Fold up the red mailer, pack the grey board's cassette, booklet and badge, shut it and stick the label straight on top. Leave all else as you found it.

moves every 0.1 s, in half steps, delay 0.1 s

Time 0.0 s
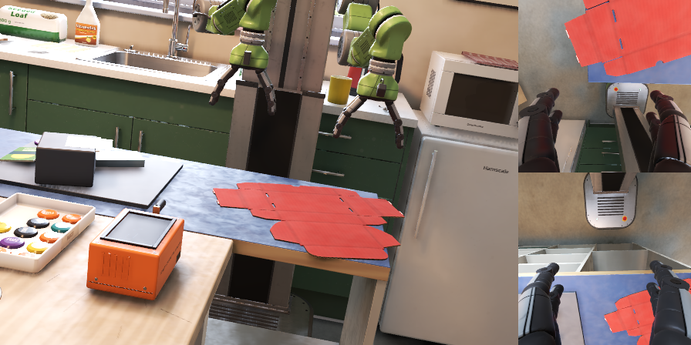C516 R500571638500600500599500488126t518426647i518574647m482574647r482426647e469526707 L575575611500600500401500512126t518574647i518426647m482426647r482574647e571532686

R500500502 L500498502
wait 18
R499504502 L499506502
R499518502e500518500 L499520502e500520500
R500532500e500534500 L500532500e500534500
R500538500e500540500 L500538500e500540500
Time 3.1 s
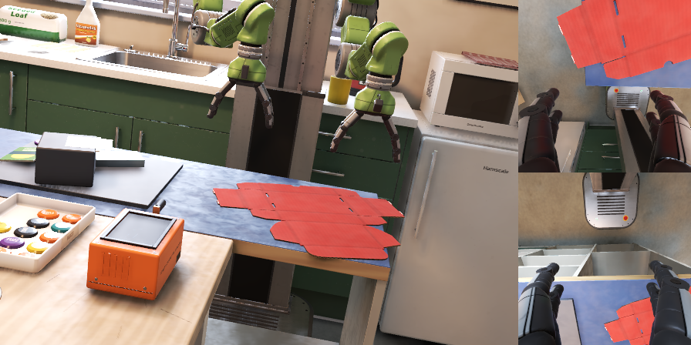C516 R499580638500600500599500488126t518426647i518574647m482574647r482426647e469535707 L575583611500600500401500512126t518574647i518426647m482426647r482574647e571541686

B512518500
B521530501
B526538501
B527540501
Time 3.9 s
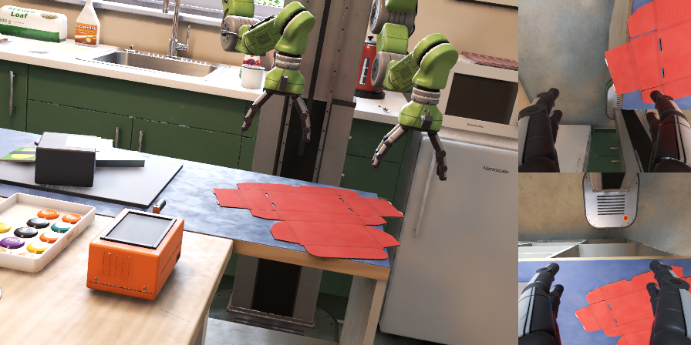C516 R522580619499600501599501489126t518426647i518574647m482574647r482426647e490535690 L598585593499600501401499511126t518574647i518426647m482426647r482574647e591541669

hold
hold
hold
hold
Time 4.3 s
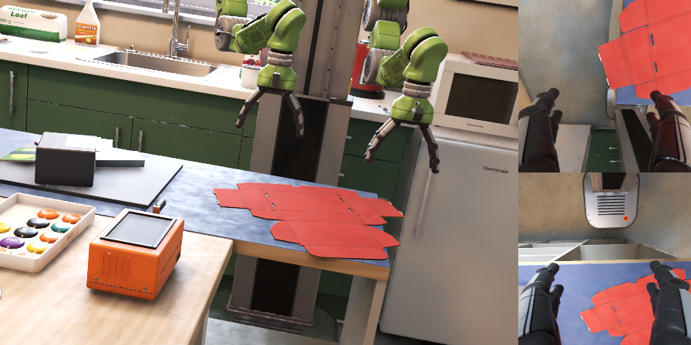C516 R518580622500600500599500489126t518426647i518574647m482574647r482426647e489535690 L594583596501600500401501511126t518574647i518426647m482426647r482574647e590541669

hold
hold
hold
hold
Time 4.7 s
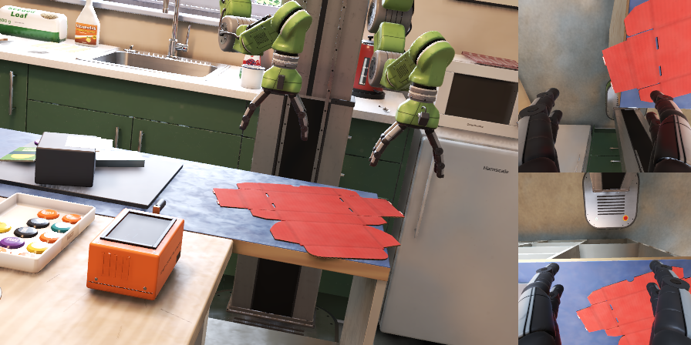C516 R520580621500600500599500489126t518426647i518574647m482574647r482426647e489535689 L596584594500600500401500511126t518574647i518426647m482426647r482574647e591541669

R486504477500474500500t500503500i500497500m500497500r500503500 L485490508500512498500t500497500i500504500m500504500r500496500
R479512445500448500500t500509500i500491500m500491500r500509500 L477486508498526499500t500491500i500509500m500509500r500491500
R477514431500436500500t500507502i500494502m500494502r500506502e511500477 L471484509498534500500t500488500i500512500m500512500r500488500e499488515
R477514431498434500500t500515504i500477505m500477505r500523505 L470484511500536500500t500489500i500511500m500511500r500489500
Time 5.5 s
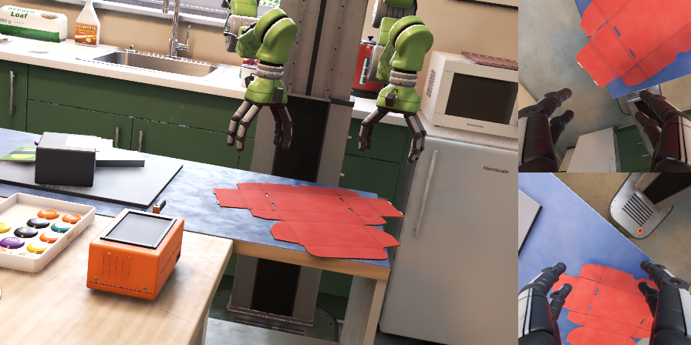C516 R511585597500600501576500565113t518435647i518564647m482564647r482436647e495533671 L584577599501600497416503554093t518556647i518448647m482448647r482552647e591539673

R473514432498434500500t500520502i500470501m500470501r500530501 L468480514500538498500t500493500i500511496m500511496r500489496
R475514432498434500500t500501500i500501500m500501500r500499500 L468480514498536500500t500492500i500511492m500511492r500489492
R475512432498432499500t500495499 L468480514498536500500t500491499i500512486m500512486r500488486
R474512436498434499500t500489498i500517498m500517498r500483498 L468480514498538500500t500491496i500508489m500508489r500492489
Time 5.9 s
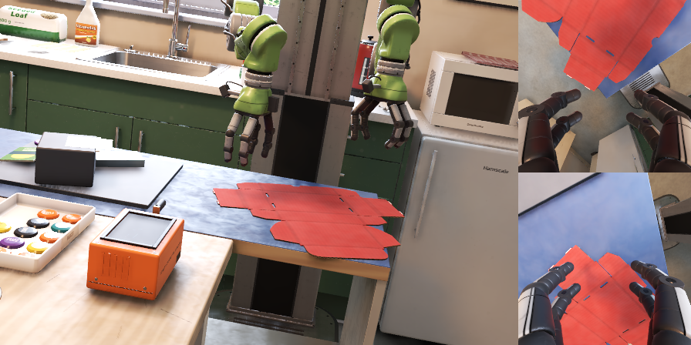C516 R505589582500600501534499594099t518441648i518556649m482556649r482444649e495530657 L577572601501600495434504575069t518548647i518462639m482462639r482538639e591537675

R475512440496434501500 L467480516500538498500t500491493
R478514444496436501500 L467480516500538498500t500491490i500503496m500503496r500497496
R480522449498444500500 L467482516498538500500t500493491
R483532457498458500500 L468482514498536500500i500501498m500501498r500499498
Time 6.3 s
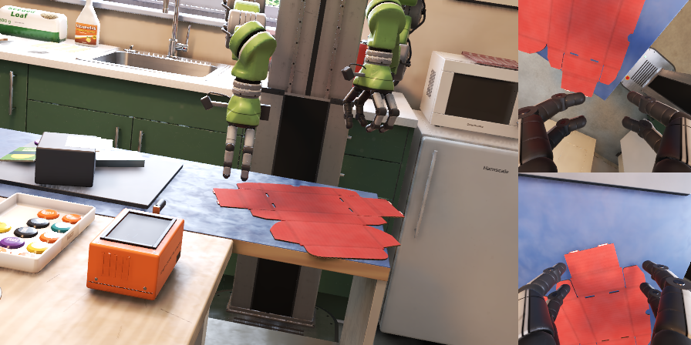C516 R500592569500600501489499599111t518437647i518563647m482563647r482437647e495528645 L570568604500600493459506591051t518536637i518468631m482468631r482532631e592536676

R489546472496476499500 L472482511500532500500t500498495
R495552489 L478486510500526500500t500497496
R498536500498500500500 L488492509500514500500t500497501i500504499m500504499r500496499
L496496507t500501502i500501500m500501500r500499500
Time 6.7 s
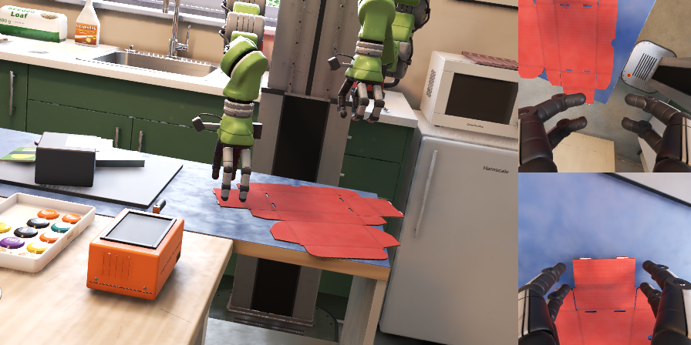C516 R498602565500600500478500598111t518437647i518563647m482563647r482437647e494530641 L565566606500600493477507597048t518532632i518469630m482469630r482531630e592534676

Lt500500499
L500500500500500500500i500498501m500498501r500502501
L500500500i500498500m500498500r500502500
R500502500t500504500i500498500m500498500r500502500 Lm500499500
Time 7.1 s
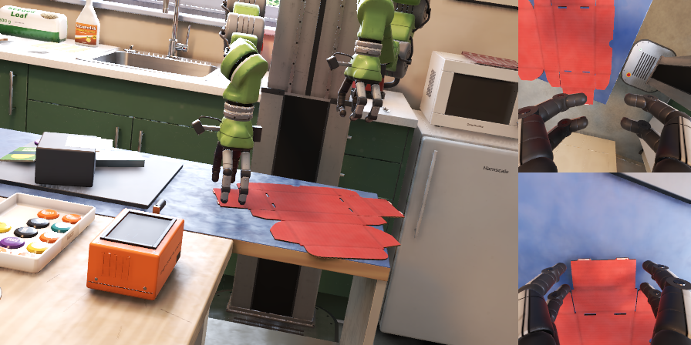C516 R498602565500600500478500598111t518437647i518563647m482563647r482437647e494530642 L565565606500600493477507597047t518532631i518469631m482469631r482531631e592534676

R502512500t500510500i500493500m500493500r500507500
R504522501t500513500i500489500m500489500r500511500
R504516501i500489500m500489500r500511500
Ri500491500m500491500r500509500
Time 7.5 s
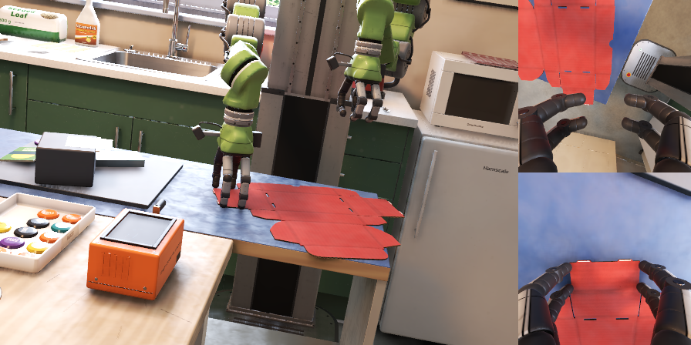C516 R499605564500600500478500598093t518447646i518556647m482557647r482444647e495531641 L565565606500600493477507597048t518532631i518468630m482468631r482532630e592534676

Rt500504500i500495500m500495500r500505500
Ri500495500m500495500r500505500
Rt500499500i500495500m500499500r500501500
Rt500501500
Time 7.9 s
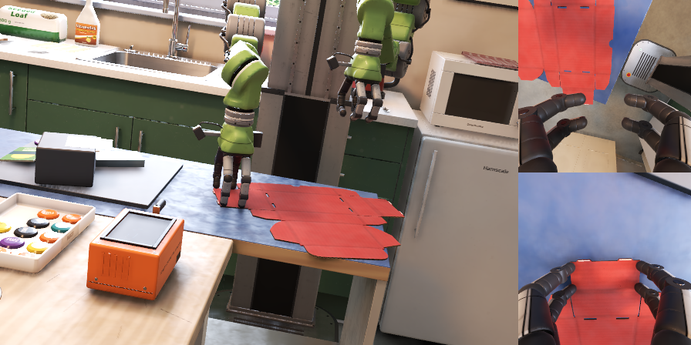C516 R499605565500600500478500598087t518450646i518553646m482554646r482447646e495531641 L565565606500600493477507597048t518532631i518468630m482468631r482532630e592534675

Rt500497500i500498500m500498500r500502500
Rt500503501i500490501m500489501r500510501
Rt500509500i500481500m500480500r500519500
Rt500514500i500476499m500475500r500525499
Ri500476499
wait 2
B496500500
B484500499
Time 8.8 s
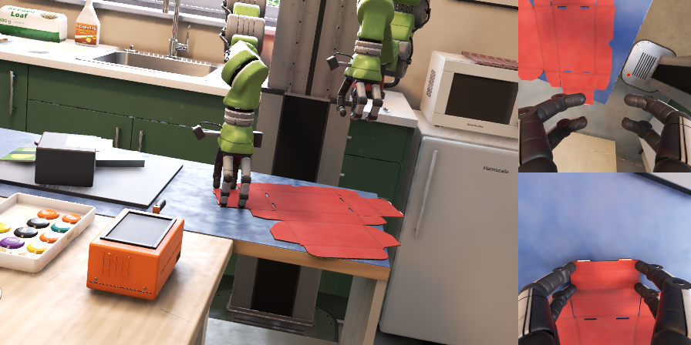C516 R499605565500600500478500598085t518451647i518552646m482554646r482447646e495530641 L565566606500600493477507597048t518532631i518468630m482468631r482532630e592534676

B468499498
B457499498
B453499498
B460499498
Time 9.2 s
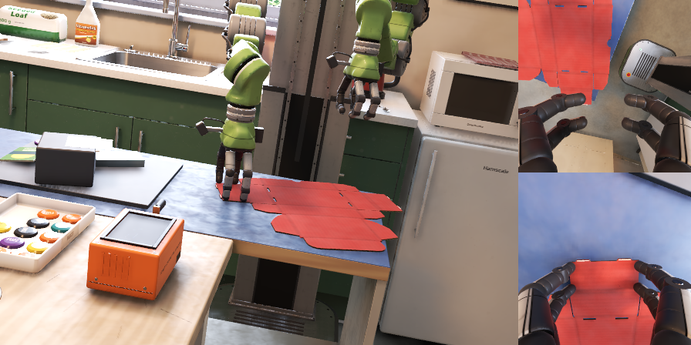C516 R500605582500600500479500598085t519450647i518551646m482553647r482446647e496531659 L566565623500600493477507597048t518532631i518468630m482468631r482532630e594534693

B473499498
hold
hold
hold
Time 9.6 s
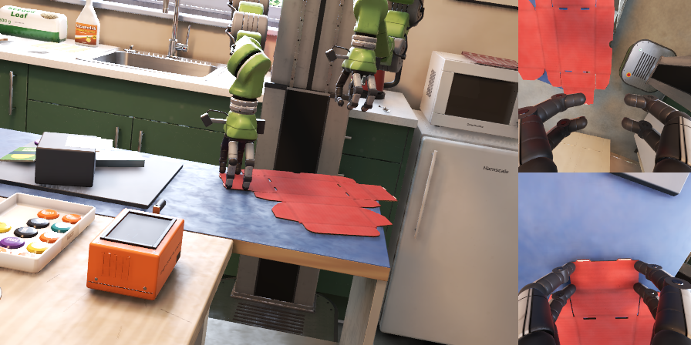C516 R500605590500600499479501598085t519451647i518551646m482553647r482447647e496531664 L566565631500600493478507597048t518532631i518468630m482468631r482532630e594534698

hold
hold
R500504518498500500500
hold
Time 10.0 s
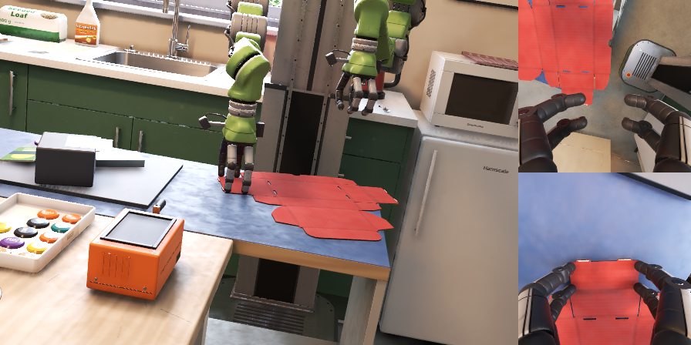C516 R500605588500600500479500598084t518451647i518551646m482553647r482447647e496531665 L566565630500600493478507597048t518532631i518468630m482468631r482532630e594534699

R499506504
hold
hold
R492504516500506500500 L486502475500504500500
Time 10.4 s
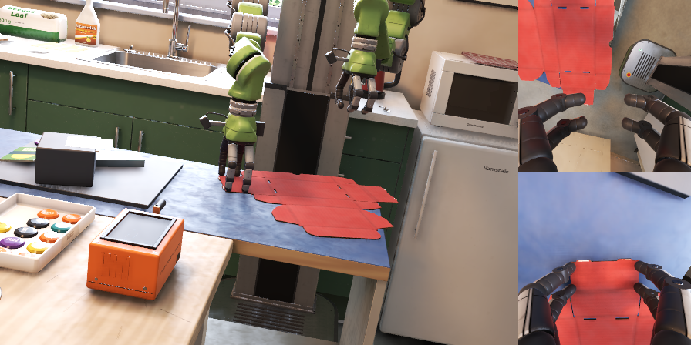C516 R500605589500600500479500598085t518451647i518551646m482553647r482447647e496531665 L566565629500600493478507597048t518532631i518468630m482468631r482532630e594534699

R484506535500512500500e496510517 L472504451498506500500e481492453
R479508548500516500500e491516547 L462504435498508499500
R475508558500518500500 L456504428496510499500
R473508560500520500500 L453506423496510499500
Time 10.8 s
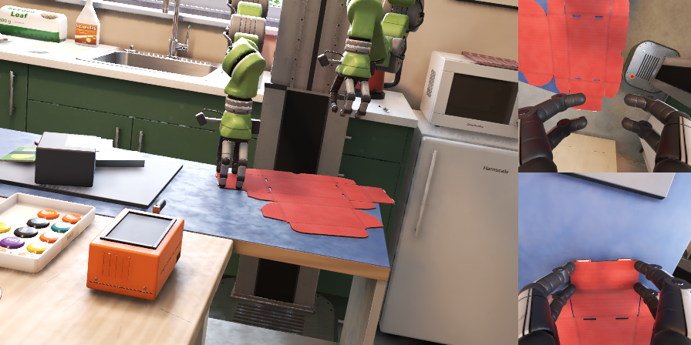C516 R496605597500600500490500599085t518451647i518551646m482553647r482447647e495533673 L559567616500600493484507598048t518532631i518468630m482468631r482532630e588533686

R475506558500520500500 L454506421496510501500
R477506557500518500500 L454506421496510501500
R477504557500518500500 L454506421496510501500
R478504555500518500500 L455504422494510501500
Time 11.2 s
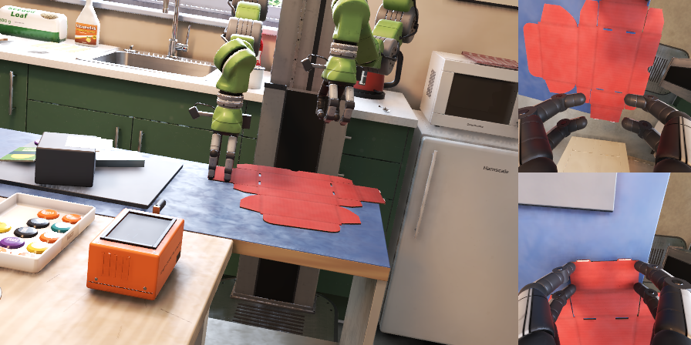C516 R491605608500600500504500600085t518451647i518551646m482553647r482447647e494535685 L549569598500600492491508599048t518532631i518468630m482468631r482532630e580532669

R480504546498516500500 L457504422494510499500
R487502532490508502500 L457506422494512499500
R496500519480502503500 L455506422496512501500
R501500514470500503500 L455504422496510501500
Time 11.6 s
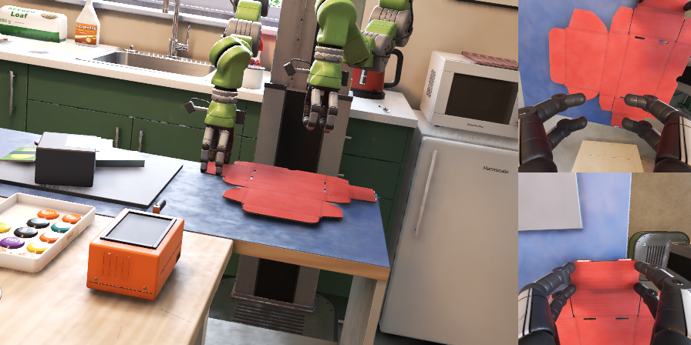C516 R488604614499600492511508599084t518450647i518551647m482553647r482447647e494537696 L539570581500600491499509600048t518532631i518468630m482468631r482532630e572529654

R502498516464500505500 L456504420494510501500
R502500516462500505500 L457506422494510501500
R501502514462500505500 L454506421494510501500t500499499e466448436
R501502514466500504500 L455510422494512499500e465438441
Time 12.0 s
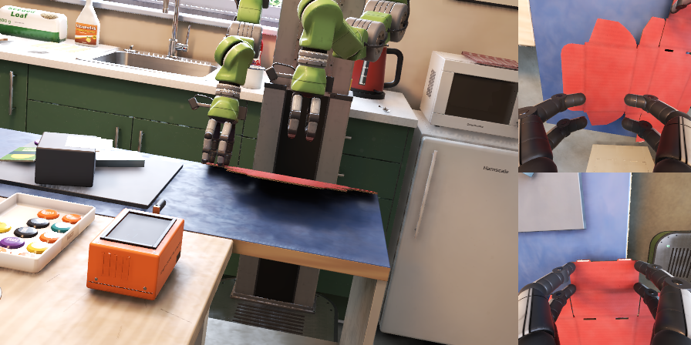C516 R489602615496594466511534593085t518451647i518551646m482553647r482447647e495540713 L529572564499599489506511599048t518532631i518468630m482468631r482532630e564519639

R501504512470500503500e501498564 L460518427494512499500e467440440
R502506508482500502500 L473530449
L489536478
R500508502 L498538511504500501500
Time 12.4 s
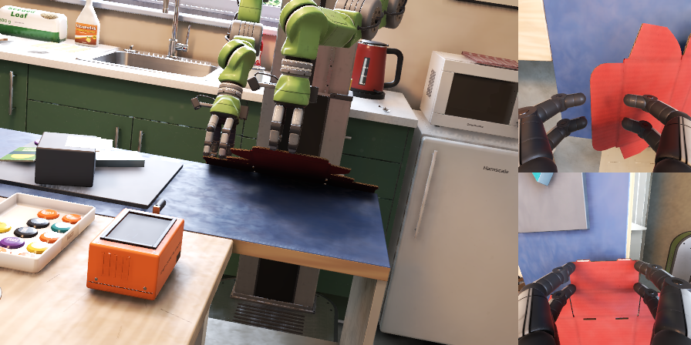C516 R489601616495589455510546588085t518450647i518551646m482553647r482446647e495539721 L523578553499599488511512599047t518531630i518468630m482468631r482532630e559509629

L504526532512500499500
R500508500502500500500 L505498536510500500500
R500510498510500498500 L504474532
R499510496518500498500 L504464532
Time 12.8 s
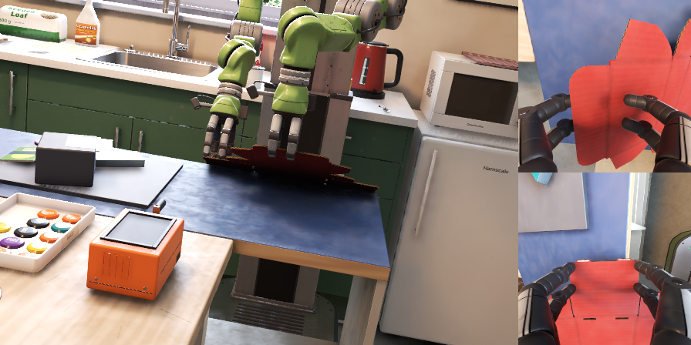C516 R489602616495591458510542590085t518450647i518551646m482553647r482446647e495539719 L524578560499600494511506599047t518531630i518468630m482468631r482532630e559512632

R501512494522500499500 L505462536
R501512494524500498500 L505462540500500500500
R499512496524502496500 L504462542i500501500e510518535
R499512496524502496500 L504468544500500500500e509522531
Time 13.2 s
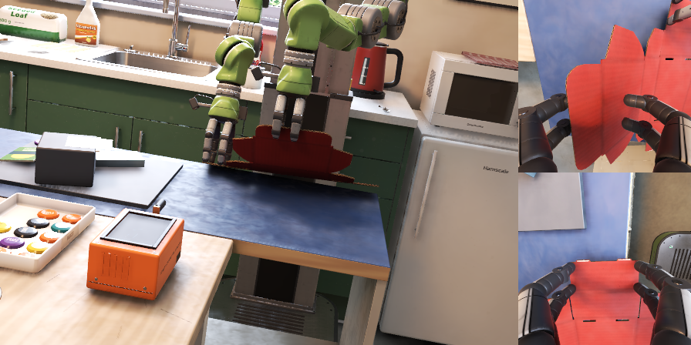C516 R488603615497597474511526596085t518450647i518551646m482553647r482446647e494538708 L524570568499600493511507599048t518531630i518467631m482468631r482532630e562516640

R499512496524502498500e498496467 L507476548i500502500e511518536
R500512498524502498500 L508480550500500500500
R500512498524502496500 L507480554500500498500
R500510498522502497500 L508478574500500498500
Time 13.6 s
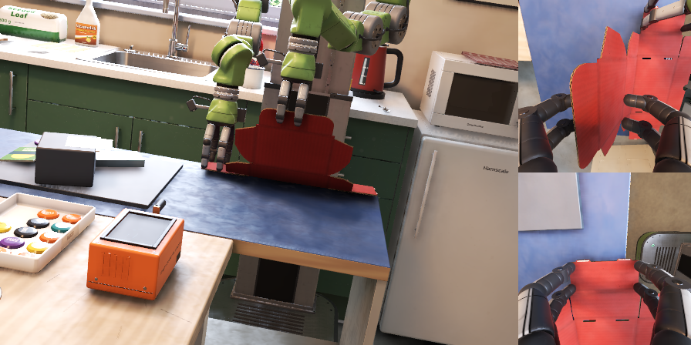C516 R488604614499600491511509599085t518450647i518551646m482553647r482446647e494537696 L526565579499600491511509599047t518531630i518468631m482468631r482532630e565520649

R500508500518502498500 L508476595i500502499
R501506504512502499500 L511480606500500500500
L514488608500500500500
L512500608500500500500
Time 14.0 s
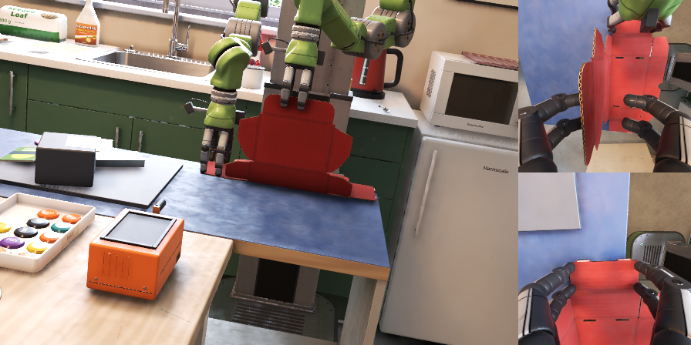C516 R488605613500600500511500599084t518450647i518551646m482553647r482446647e493536691 L528561600498599489511511599047t518531630i518468631m482468631r482532630e572524666

L512510608500500500500
R501504504 L511524606500500498500e543524576
Re500504498 L510538602e544530570
L511550598500500500500
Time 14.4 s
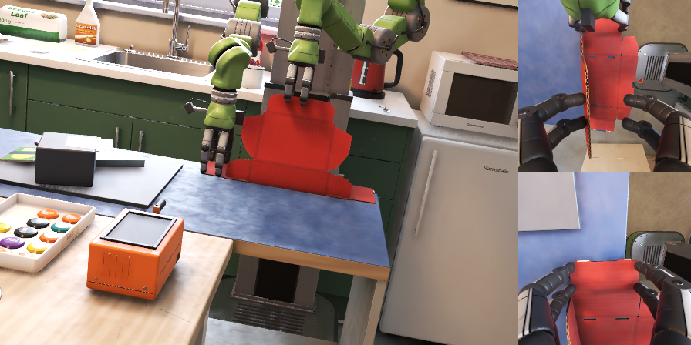C516 R488605614500600500511500599084t518450647i518551646m482553647r482446647e493536690 L531566623498599487511513598047t518531630i518468630m482468631r482532630e582529684

L512558592500500500500i500501500
L509568582500500498500
L507564564
L501512512
